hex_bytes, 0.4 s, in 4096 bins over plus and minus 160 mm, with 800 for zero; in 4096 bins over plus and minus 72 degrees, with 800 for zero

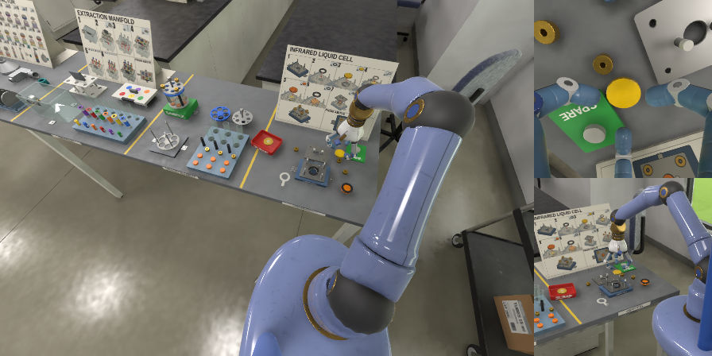R 303 671 553, -1 100 0, -27 0 96, 48, tips 0 -32 133, 28 16 133, -27 16 132. Base. Camera 702, 0 85 53, 100 0 0

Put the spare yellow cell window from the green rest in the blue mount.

7FB80486B80D8047FEA91800800800800800800800800800800800800
